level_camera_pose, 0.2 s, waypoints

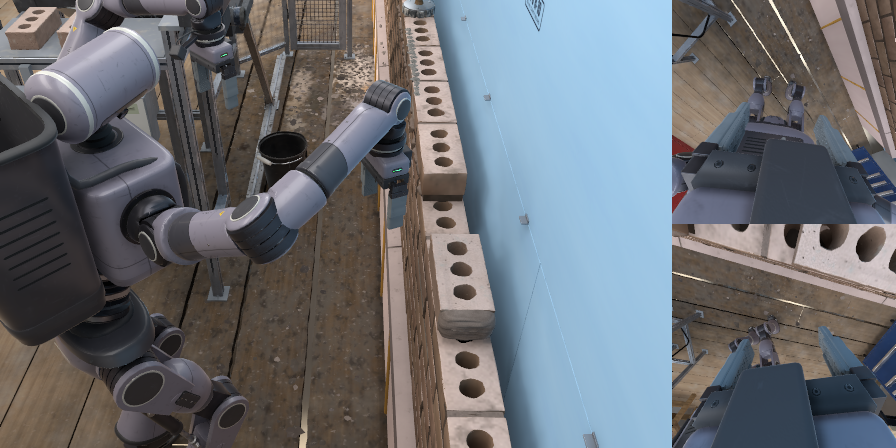R 74 731 911, -1 100 0, 39 0 -92, 94. L -269 694 1259, 0 100 0, 69 0 -73, 94. Camera 1900, -1 65 76, 100 1 0
R519683478499600500539500408094 L433674565500600500569500427094

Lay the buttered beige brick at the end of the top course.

R537689463500600500518499402094
